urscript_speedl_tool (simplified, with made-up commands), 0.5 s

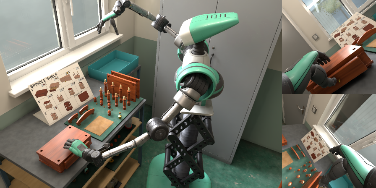R -188 541 1450, 0 100 0, -99 0 14, 96, tips 15 -12 123, 21 106 124, 4 106 125, -13 107 122, -28 104 102. L -339 1022 920, -52 77 37, 61 64 -46, 60, tips 15 -10 124, 21 -85 126, 4 -85 125, -13 -85 122, -27 -87 109. Base. Camera 1112, 2 57 82, 100 -3 0

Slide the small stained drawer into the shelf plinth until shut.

right: speedl(in_tool([0.000, 0.000, 0.000, 0.00, 0.00, 0.00]), a=5)
right: rq_move(0)
right: set_thumb([0.000, 0.000, 0.000])
right: set_index([0.000, 0.000, 0.000])
right: set_middle([0.000, 0.000, 0.000])
right: set_ring([0.000, 0.000, 0.000])
right: set_little([0.000, 0.000, 0.000])
left: speedl(in_tool([-0.002, -0.012, 0.013, 0.00, 0.00, 0.00]), a=5)
left: rq_move(98)
left: set_thumb([0.003, 0.000, 0.002])
left: set_index([0.000, 0.000, 0.000])
left: set_middle([0.000, 0.000, 0.000])
left: set_ring([0.000, 0.000, 0.000])
left: set_little([0.000, 0.000, 0.000])
set_base([0.000, 0.000, 0.000])
